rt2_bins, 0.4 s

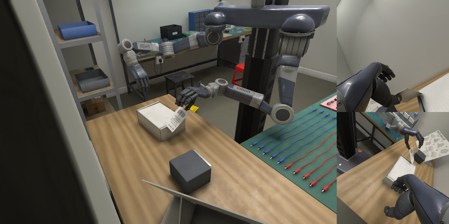R 493 -390 157, -7 -17 -98, 3 98 -17, 52, tips 15 13 124, 21 80 125, 4 81 125, -13 81 122, -28 83 109. L 520 -47 171, 82 -9 -56, -56 6 -83, 49, tips 15 -13 125, 21 -78 125, 4 -78 125, -13 -78 122, -28 -81 110. Base. Camera 1056 512 637, -53 -65 -54, -74 67 -7

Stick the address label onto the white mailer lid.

0 128 128 128 128 128 128 116 128 128 128 128 128 128 128 128 128 128 128 128 128 128 128 126 128 124 128 128 128 143 128 128 128 128 132 128 128 132 128 128 132 128 128 130 128 128 128 128
